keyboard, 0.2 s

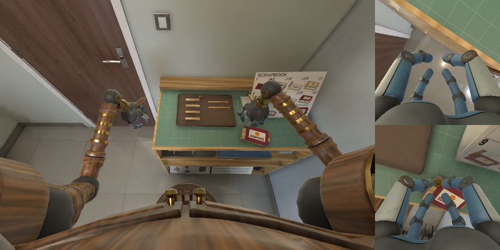R 374 771 462, 0 100 0, 87 0 -49, 35, tips 0 -27 179, 27 0 179, 1 27 179, -27 0 178. L -296 814 503, 24 96 14, 94 -20 -27, 40, tips 0 30 179, 30 0 179, 0 -29 179, -30 0 179. Base. Camera 848, 0 87 50, 100 0 0

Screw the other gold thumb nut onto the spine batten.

R> d1 r7
